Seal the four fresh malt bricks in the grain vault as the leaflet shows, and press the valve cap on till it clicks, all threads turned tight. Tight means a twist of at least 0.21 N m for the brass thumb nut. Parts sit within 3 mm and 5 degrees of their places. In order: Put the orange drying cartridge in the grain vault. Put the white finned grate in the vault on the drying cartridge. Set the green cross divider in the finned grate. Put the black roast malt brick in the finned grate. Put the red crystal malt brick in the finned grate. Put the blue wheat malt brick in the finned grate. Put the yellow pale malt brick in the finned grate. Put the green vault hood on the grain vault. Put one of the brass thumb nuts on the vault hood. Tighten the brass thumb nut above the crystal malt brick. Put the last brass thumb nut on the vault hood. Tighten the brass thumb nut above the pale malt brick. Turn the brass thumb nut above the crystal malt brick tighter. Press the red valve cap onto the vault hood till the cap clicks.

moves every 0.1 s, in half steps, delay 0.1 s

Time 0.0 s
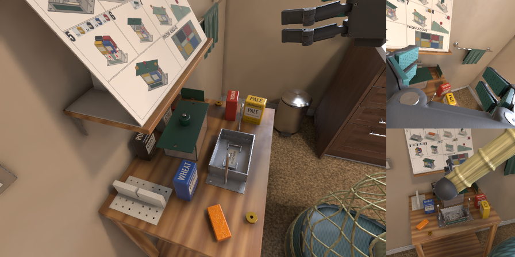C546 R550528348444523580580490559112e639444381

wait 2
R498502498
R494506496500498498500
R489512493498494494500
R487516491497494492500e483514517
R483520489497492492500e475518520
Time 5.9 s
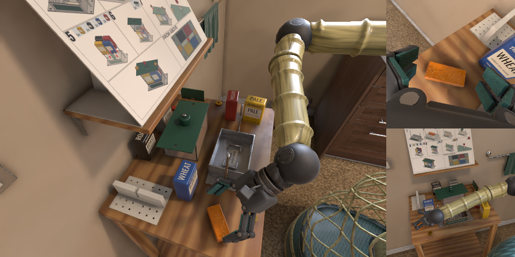C546 R508629295431571484476499597112e584566417

R494514498500498500500
R486526495
R484530493
R486522495
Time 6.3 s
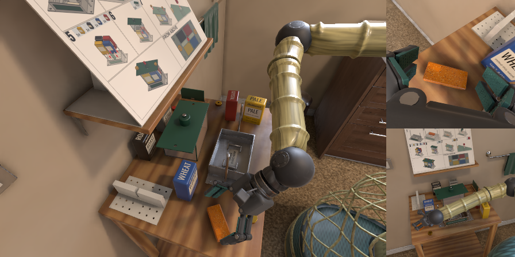C546 R507632294431571483475499597112e584568416

R492512499
hold
hold
hold
R502500500500500500470
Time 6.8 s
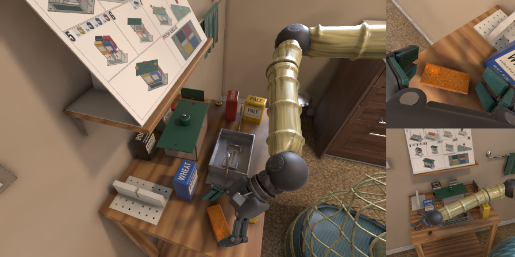C546 R505635294431571483475499597112e583570415

hold
hold
hold
hold
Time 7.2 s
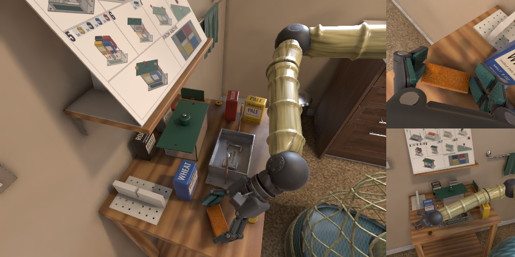C546 R505635294431571483475499597089e583570415

hold
hold
R500500498500500500490
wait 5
R500482500
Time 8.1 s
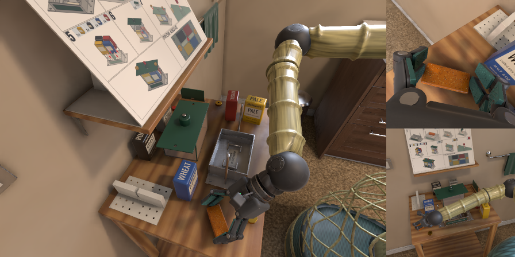C546 R505635294431571483475499597089e583570415

R504464502
R521452509500506500500
R539450517500512500500
R560454530502520502500
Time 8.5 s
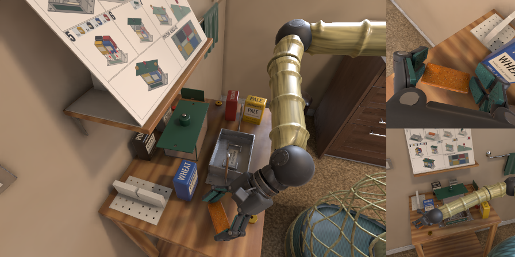C546 R506630294431571483476499597089e584566416

R577460543502528502500
R580468557502530500500
R571476570502528500500
R556482587500526500500e534498556
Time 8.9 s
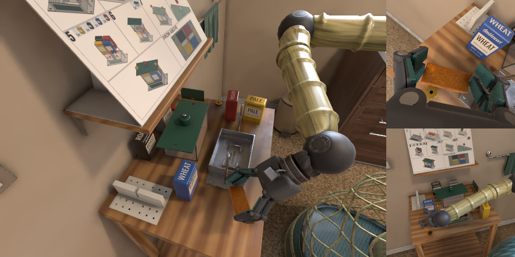C546 R522619303428570497494499600089e586562422

R538486598498522500500
R521490605498520500500
R507494606498518500500
R493504605500520498500
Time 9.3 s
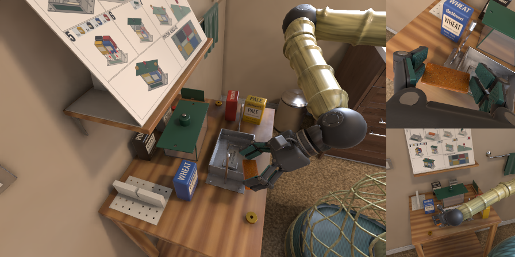C546 R531616323428569507511501599089e596561436

R482514599500522498500
R473526582500522498500
R470536562502522498500
R473536544504518500500
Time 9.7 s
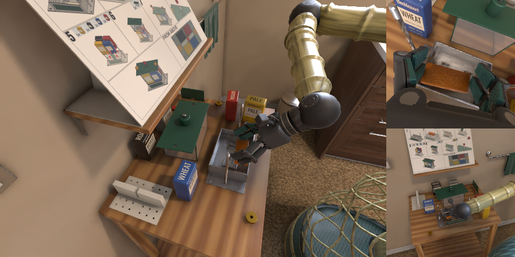C546 R528619344431570517525501597089e605562447

R482528527502512500500
R493514514
R498504506500502500500
hold
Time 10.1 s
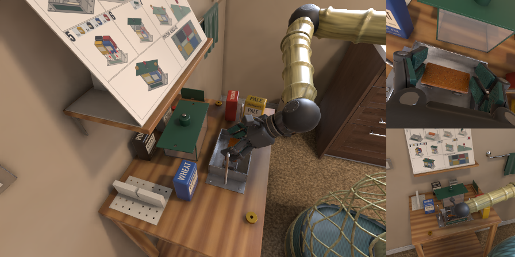C546 R524625351434571525534500594089e606565448

hold
R500498498
hold
hold
R500498498
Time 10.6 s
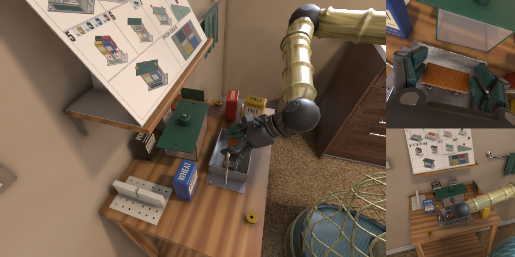C546 R524625351434571525535500594089e606565448

hold
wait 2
R500508498502500500500
R502520498
R502530500
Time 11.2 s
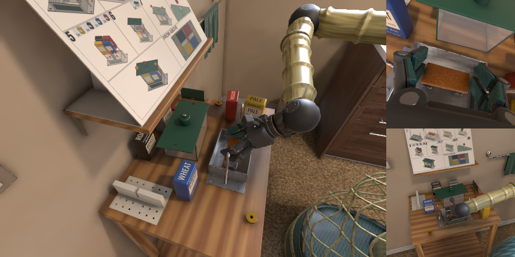C546 R524626351434570525535499594089e605565447

R500534500
R500530500
R500520500
hold
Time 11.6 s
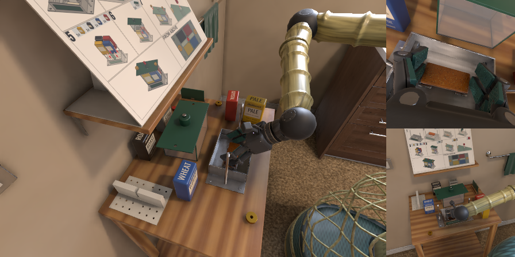C546 R524632351434570525535499594089e605569447

R502502500
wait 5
R500500500
hold
hold
R500500500500500500513
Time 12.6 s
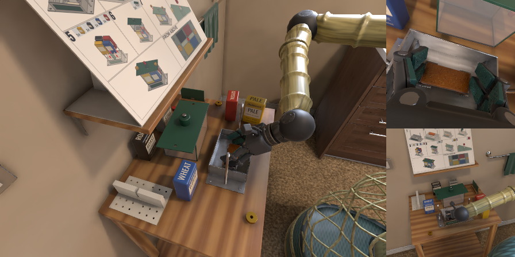C546 R524634351434570525535499594089e605569447

hold
hold
hold
hold
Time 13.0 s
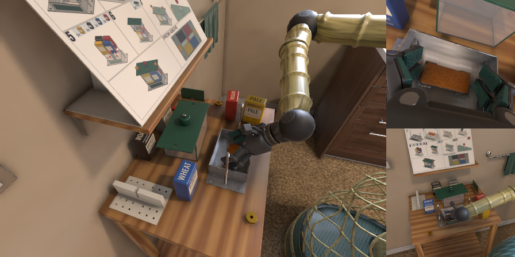C546 R524634351434570525535499594102e605569447

hold
R510484495
R516468493e502492504
R512456495e502486504
R498452498498500498500e500476502
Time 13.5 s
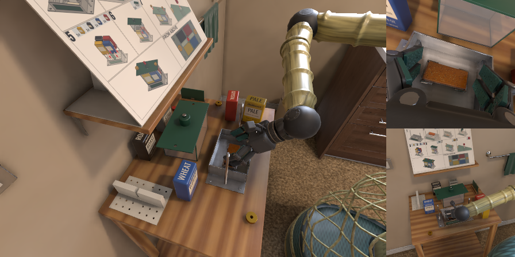C546 R526629350434570525535499594102e605568447

R470450502498498498500
R442450506496498496500
R424450505494498496500
R416452498494498496500
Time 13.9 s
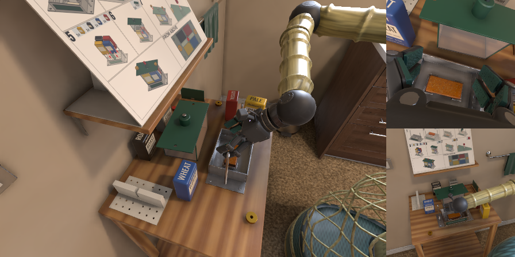C546 R518618351435572523534501594102e605562447

R413456484496498496500
R412460468
R413470456498500498500
R414478447498500498500
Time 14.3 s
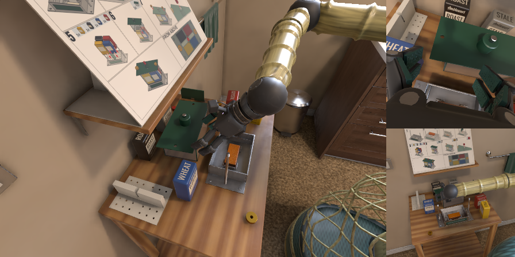C546 R499610347437575520533502594102e598557440

R418488443e447504423
R418496437500502500500
R421508433500502500500
R425520431502500500500
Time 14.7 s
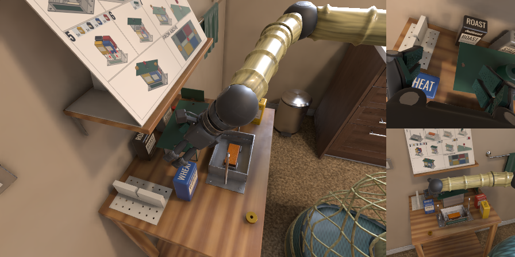C546 R480607335439576521534502594102e587556423

R431530430502500500500
R435536432502500500500
R446538437502500500500
R456536445502502502500
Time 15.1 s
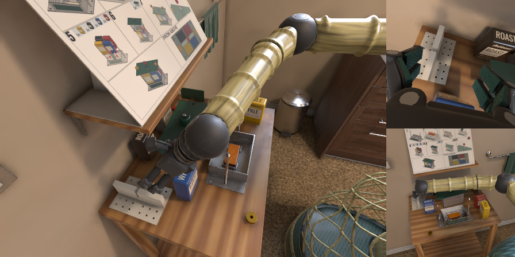C546 R465614320440577522535500594102e577559403

R469530458502500502500
R480522469502500502500
R491512485
hold
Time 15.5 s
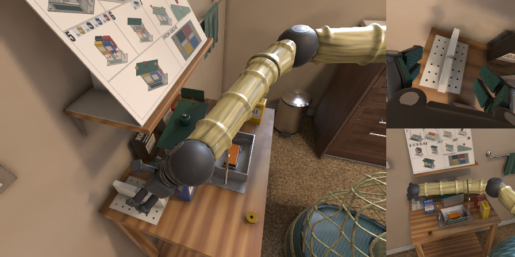C546 R459619312440577524536499593102e573562389

hold
hold
R484508505500500500460
R469514512500500500460
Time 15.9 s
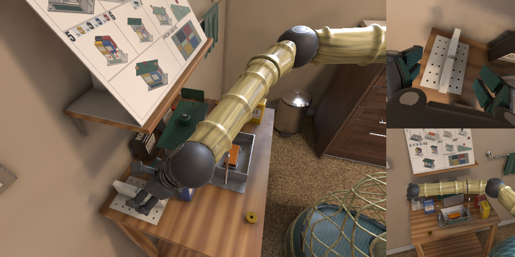C546 R459620312440576524536499593102e573563388

R457520517500500502460
R451524519500500502464
R447526519
R449526519e494526466
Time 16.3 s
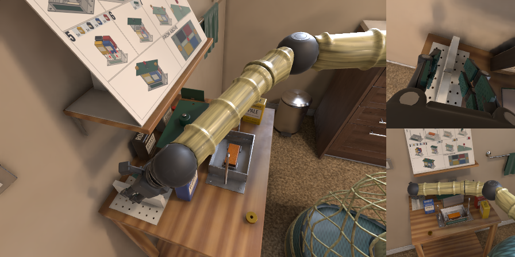C546 R449625316440576524536499593045e572565384

R459520517
R471512510
R486504505
hold
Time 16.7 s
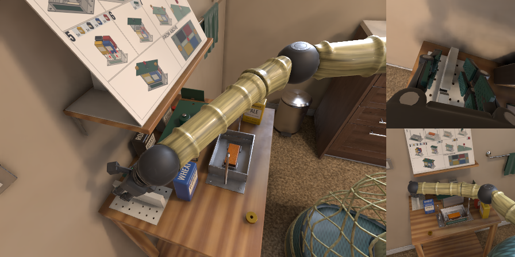C546 R441628319440576524536499593045e571569377

R500500500
hold
R500500500500500500464
hold
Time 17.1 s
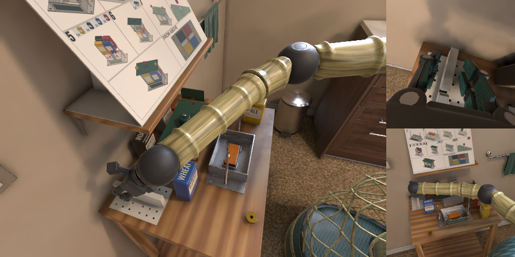C546 R441629319439576524536499593045e571569377

hold
hold
hold
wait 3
R497484492500500502500
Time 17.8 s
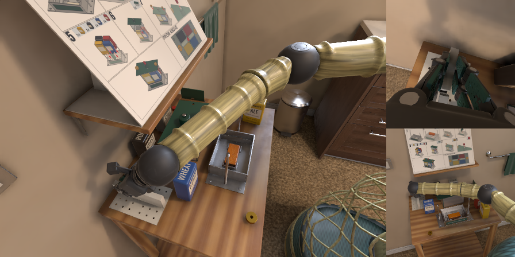C546 R441629319439576524536499593016e571569377

R497464482502500504500
R501444460504502506500
R508430441504504506500
R526422436504502504500
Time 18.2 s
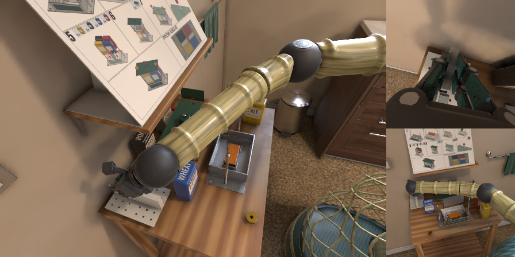C546 R440622315438574525536499593016e570566374

R544420441504496500500
R563422456504490498500
R576426471504486496500
R585434486504478494500
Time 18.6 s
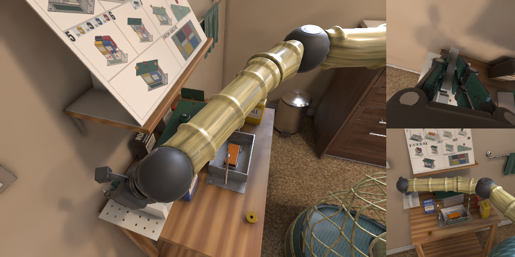C546 R449605302436572526534496594016e570555373

R590440504504472494500
R590444524502464494500e530470614
R587450540501458492500e538484626
R578458555499454492500e547488629
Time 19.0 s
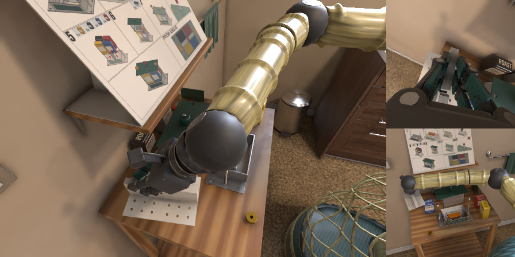C546 R468592302434573515514493599016e575546393

R570468564497454492500e555492629
R565476572497452490500e563506628
R559486580499452490500
R558496586499452490500
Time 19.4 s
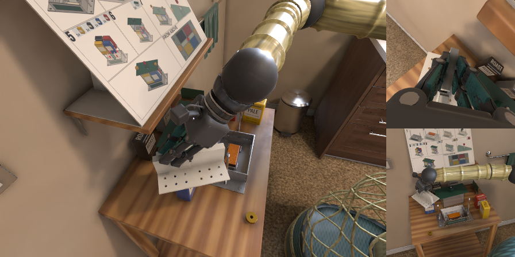C546 R484585315437577492479493598016e586545420

R558502588501454490500
R560512588501454492500e572534595
R564524584504454494500
R567540574502454498500
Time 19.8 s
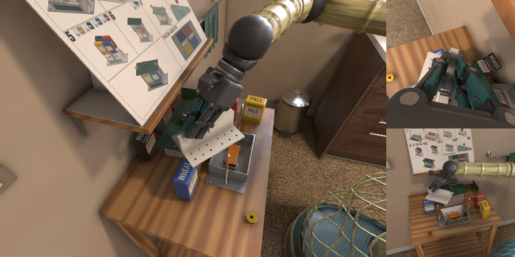C546 R496585333448581473447495585016e601549443

R570550560500454500500
R570562533496454500500
R565570508492454501500e546580535
R555574488488460501500
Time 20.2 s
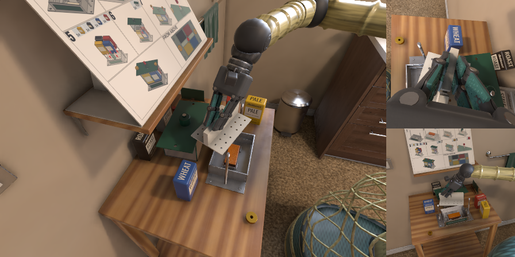C546 R511596345460581457422495562016e616560458

R547574481488464499500
R535560482490472499500
R521542487494482498500
R512522493498490498500
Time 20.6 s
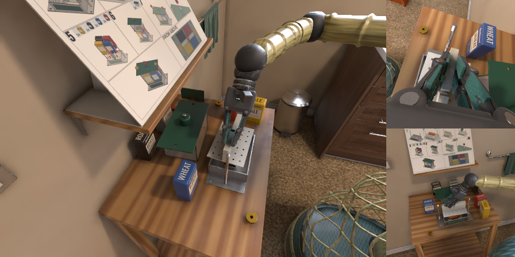C546 R521609342472577443409499542016e622576461

R504506498500496500500
R502500500
hold
hold
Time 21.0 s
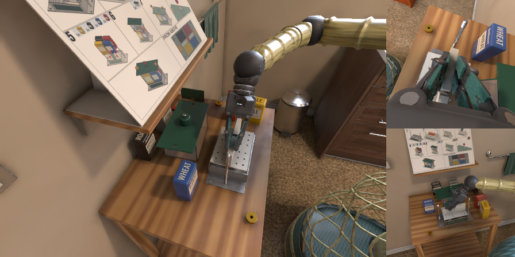C546 R523613341476576439407500536016e622578460

R502502500504500506500
R504504498507500514500
R504506498507500514500
R504508498505500510500
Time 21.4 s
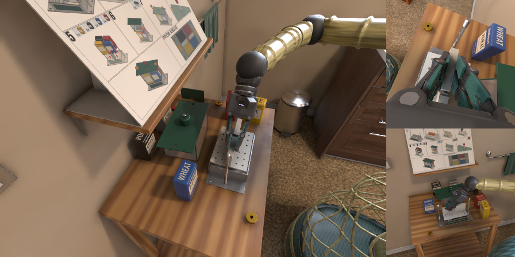C546 R523614341473576441407494536016e623578461

R504510498
R504510500502500502500
R504506500
R506504498
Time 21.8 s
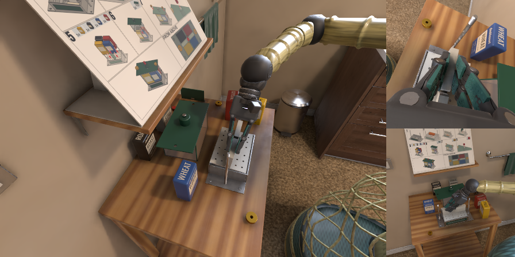C546 R524616341469576443407489535016e624578462

R506508498
R504510498
R500510500500500496500e500514498
R498512500498500494500e498514496
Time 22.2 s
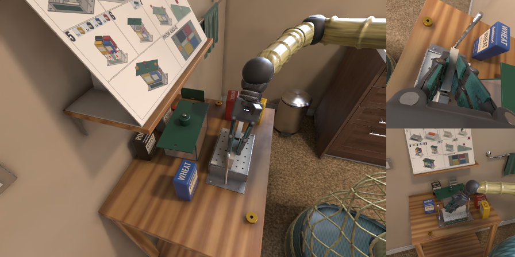C546 R525618341469576443407488535016e624578462

R494512500495500490500e496512494
R492510503495500488500
R492510503497500488500
R494512500497502492500
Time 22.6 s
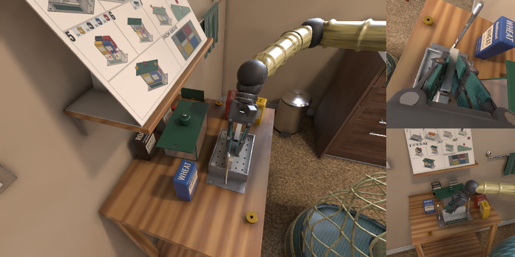C546 R524620341474577441407495535016e623581461

R496508500
R498502500500500500500
R500500500
hold
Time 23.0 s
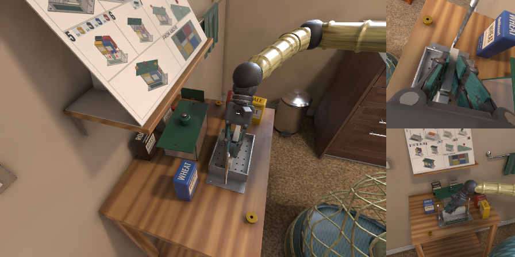C546 R523622341477577440407499536016e623582460

R500500500500500500524
hold
hold
hold
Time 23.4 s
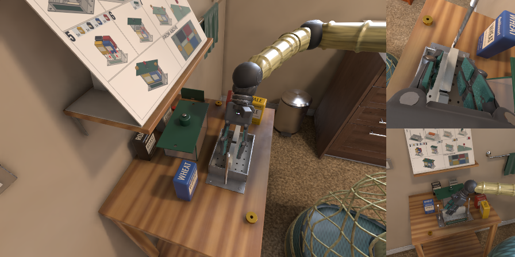C546 R523622341477577440407500536040e623582460

hold
hold
R505484508
R507466516
R510450523
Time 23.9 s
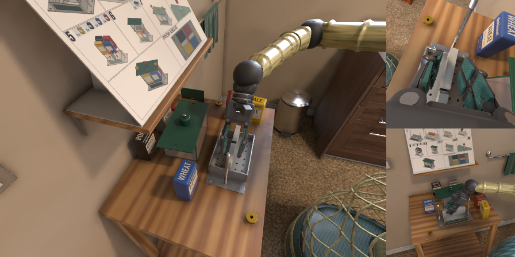C546 R523620343476577440407499536040e623582460

R508446530500502500500
R499452544500512500500
R488462559498524500500e534482526
R477472574498534500500e542488529
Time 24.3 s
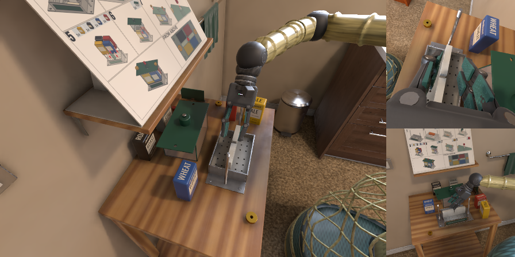C546 R524609351472576442409499542040e627575465

R469482582496542500500
R465488584496548502500
R467494584496548502500
R470498586496548504500
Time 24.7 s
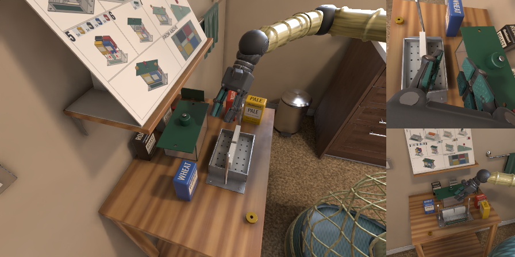C546 R517606369454575452427500569040e636572471

R470500588498548504500e533496518
R472502586498546504500e527506512
R472504586498548506500e525508510
R472504588498548506500e525508510
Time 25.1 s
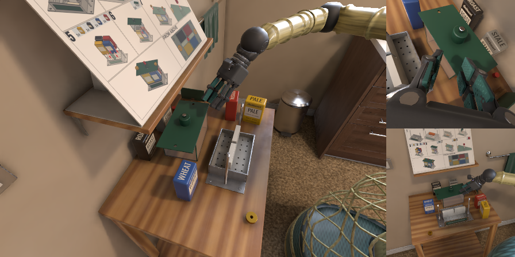C546 R511606388438572469455500589040e644571475

R474506588498548506500e518512507
R474508588500548506500e514516505
R473510584500548506500
R474512586500548506500
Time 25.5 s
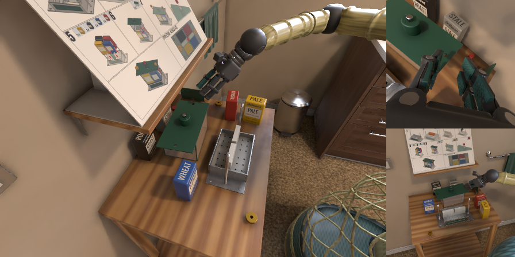C546 R505607407428569492489500599040e648573476

R473514584502548506500
R475514578502544506500
R478512568502540506500e483520489
R485510553502530504500e487520491
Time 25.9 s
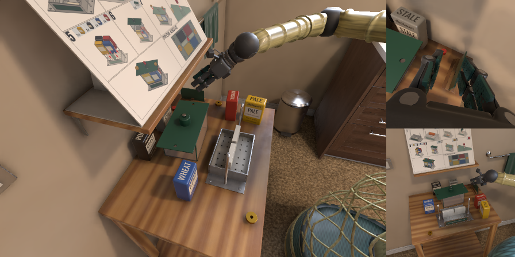C546 R501609423426566514519500598040e647576475

R490508537502522502500
R493504518502512502500
hold
R500500498
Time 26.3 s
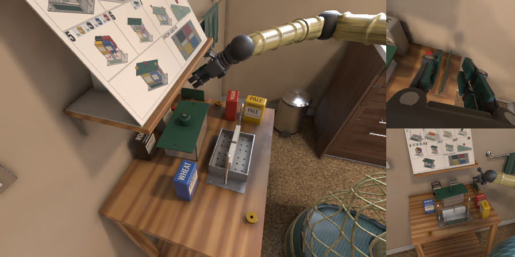C546 R498611432428564527535500594040e645579474

hold
R498502500500500500495
R490514501
R482526503
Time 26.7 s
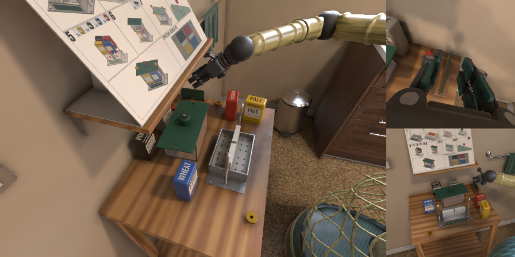C546 R498611432428564527535500594035e645579474

R476538506
R475540510
R477534510
R484522505
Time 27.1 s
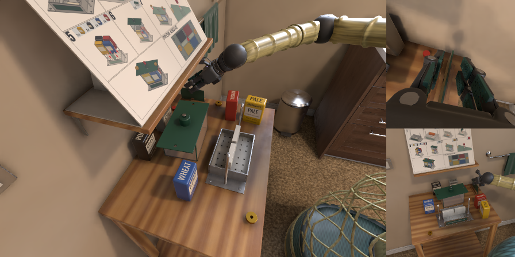C546 R493620434429564527535500594035e642582472

R492512501502500500500
hold
hold
hold
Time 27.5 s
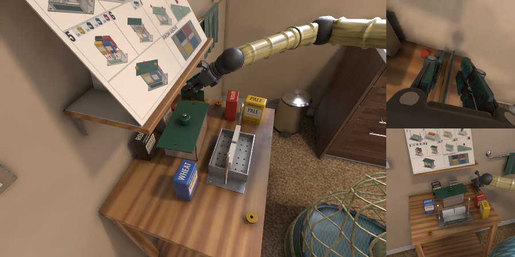C546 R491622434429564528535499594035e640583471

R500498500500500500465
hold
hold
hold
hold
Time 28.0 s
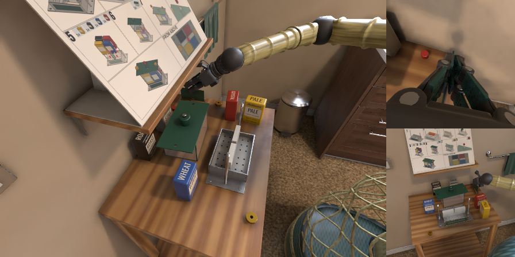C546 R491622434429564528535499594003e640583471

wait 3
R500484498
R502468498
R506454494e502486504
R513450483502502502500
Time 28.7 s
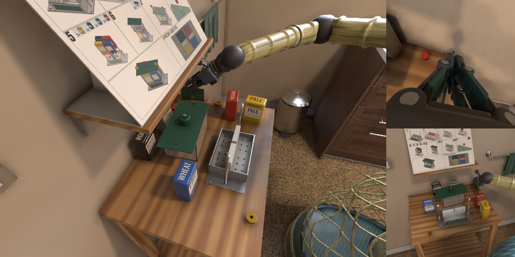C546 R491619434429564528535499594003e640581471

R529454460503504508500
R544460441505506512500
R553464426507506514500
R555462418509508513500e492506495
